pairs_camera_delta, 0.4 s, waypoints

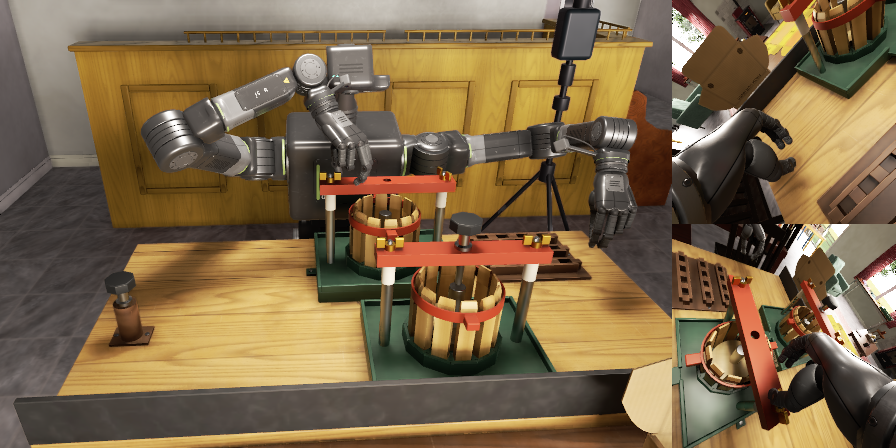R 28 -106 1118, -1 89 46, 75 31 -58, 43, tips 17 17 124, 24 75 125, 6 75 125, -10 40 66, -22 39 60. L 546 29 1103, -1 89 46, 19 -45 87, 19, tips 15 -29 125, 24 -64 126, 7 -64 126, -10 -40 66, -21 -39 60. Base. Camera 674, 0 -89 -46

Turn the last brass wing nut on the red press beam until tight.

R: position x=-7 y=+10 z=-20 rotation rx=+0.0 ry=+0.1 rz=+0.0 grip=-5 thumb thumb_x=-1 thumb_y=+4 thumb_z=+0 index index_x=+0 index_y=+1 index_z=+0 middle middle_x=+0 middle_y=+1 middle_z=+0 ring ring_x=+0 ring_y=+0 ring_z=+0 little little_x=+0 little_y=+0 little_z=+0 | L: position x=+0 y=+0 z=+0 thumb thumb_x=+0 thumb_y=+0 thumb_z=+0 index index_x=+0 index_y=+0 index_z=+0 middle middle_x=+0 middle_y=+0 middle_z=+0 ring ring_x=+0 ring_y=+0 ring_z=+0 little little_x=+0 little_y=+0 little_z=+0 | base forward=+0 left=+0 turn_left=+0.0
